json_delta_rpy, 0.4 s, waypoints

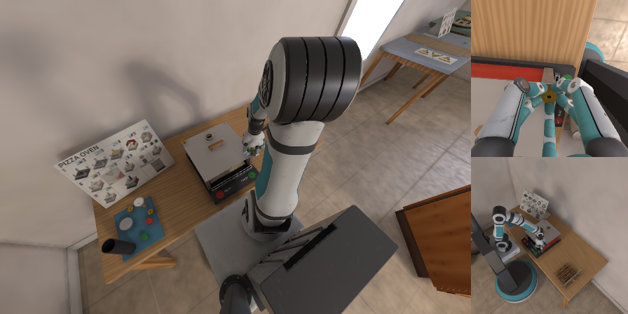R 368 -181 186, 0 0 -100, -68 73 0, 21, tips 0 -19 146, 18 -6 145, 11 15 145, -11 14 145, -18 -6 146. Base. Camera 2 148 845, 47 -30 -83, -53 -85 0

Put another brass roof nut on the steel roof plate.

{"arm": {"position": {"x": -0.4, "y": -0.5, "z": -5.3}, "rotation": {"roll": 0.3, "pitch": 0.4, "yaw": 0.0}, "grip": 0.04, "thumb": {"thumb_x": 0.0, "thumb_y": 10.6, "thumb_z": -5.7}, "index": {"index_x": -14.9, "index_y": 1.3, "index_z": -8.0}, "middle": {"middle_x": -11.8, "middle_y": -13.1, "middle_z": -10.0}, "ring": {"ring_x": 8.1, "ring_y": -10.0, "ring_z": -6.4}, "little": {"little_x": 16.9, "little_y": 4.3, "little_z": -9.9}}, "base": {"forward": 0.0, "left": 0.1, "turn_left": 0.0}}
